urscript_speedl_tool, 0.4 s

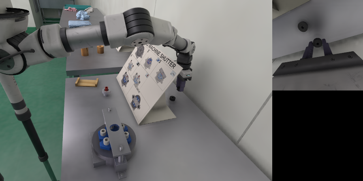R 280 446 723, 11 99 2, -22 1 98, 31. Base. Camera 503, 5 56 83, 100 -8 0

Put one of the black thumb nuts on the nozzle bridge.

speedl(in_tool([-0.004, -0.135, -0.183, 0.05, 0.00, 0.38]), a=5)
rq_move(254)
set_base([0.000, 0.000, 0.000])
